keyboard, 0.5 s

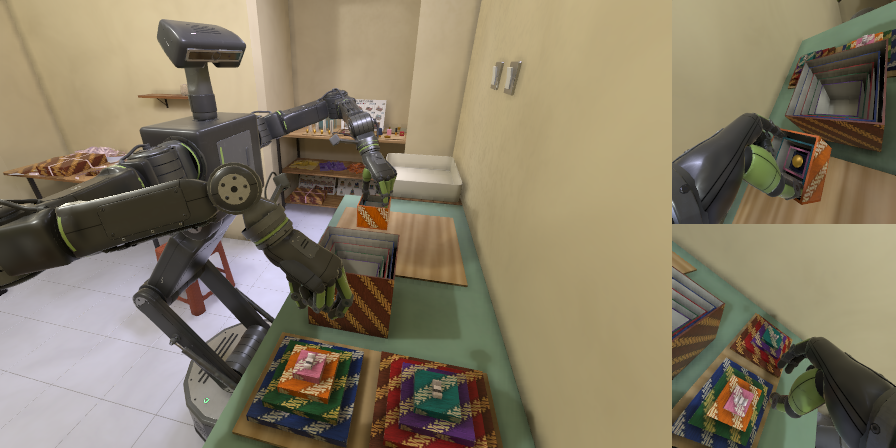R -28 343 366, 0 100 0, 97 1 -25, 38, tips 15 20 124, 24 74 126, 6 73 125, -10 40 66, -22 39 60. L 115 354 804, 0 100 -1, -52 1 86, 53, tips 15 0 125, 15 -93 126, 6 -44 74, -10 -40 66, -21 -38 55. Base. Camera 581, 0 47 88, 100 0 0

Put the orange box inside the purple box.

R> x1 L> a30 r51 s84 z9
